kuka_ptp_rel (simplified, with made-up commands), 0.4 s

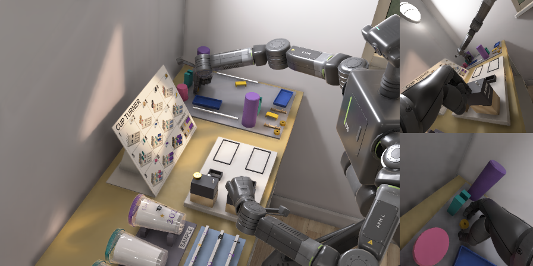R joints 73 53 -89 45 52 -73 112, 515 -653 824, 14 -4 -99, -27 -96 0, 40, tips 14 19 124, 23 74 125, 6 74 125, -10 40 66, -21 39 59. L joints 54 52 -65 100 132 -47 -73, 417 83 920, 1 -54 -84, -4 84 -54, 0, tips 21 -44 80, 18 -45 124, 6 -43 75, -10 -40 67, -22 -39 60. Torso joints 296. Base. Camera 669 1136 2029, -8 -77 -63, -100 6 6

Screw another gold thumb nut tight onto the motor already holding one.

R: PTP_REL {A1 -0.05, A2 0.07, A3 0.00, A4 0.10, A5 0.01, A6 0.03, A7 0.06}
R: GRIP(16.0)
R: SET_thumb({thumb_x 0.7, thumb_y 12.9, thumb_z 0.0})
R: SET_index({index_x 0.0, index_y -13.2, index_z 0.0})
R: SET_middle({middle_x 0.7, middle_y -12.5, middle_z 0.0})
L: PTP_REL {A1 0.03, A2 0.00, A3 -0.03, A4 0.08, A5 -0.06, A6 0.06, A7 0.08}
L: SET_index({index_x -0.3, index_y -0.9, index_z 0.2})
